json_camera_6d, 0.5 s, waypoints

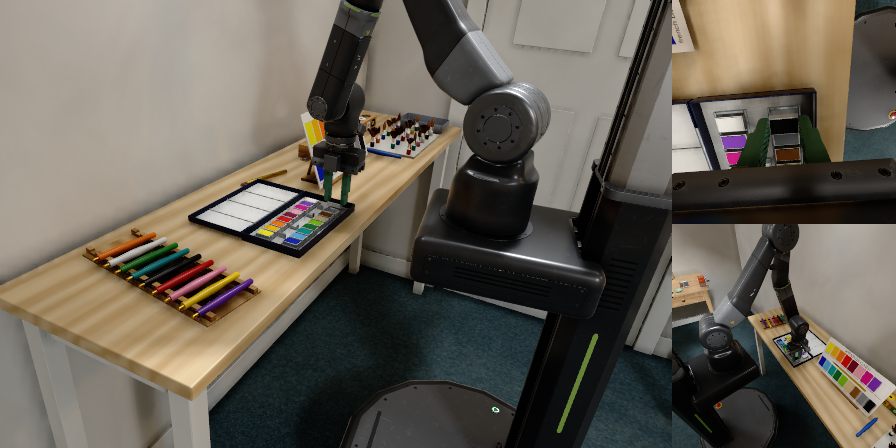R 0 -62 1142, -7 89 45, 90 25 -36, 31. Base. Camera 497, 7 -89 -45
{"arm": {"position": [0.000, -0.062, 1.142], "rotation": [0.438, -0.378, 0.816, 0.897, 0.252, -0.364], "gripper": 0.031}, "base": [0.000, 0.000, 0.000]}

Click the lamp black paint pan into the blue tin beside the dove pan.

{"arm": {"position": [0.000, -0.042, 1.152], "rotation": [0.445, -0.376, 0.813, 0.893, 0.254, -0.371], "gripper": 0.001}, "base": [0.000, 0.000, 0.000]}
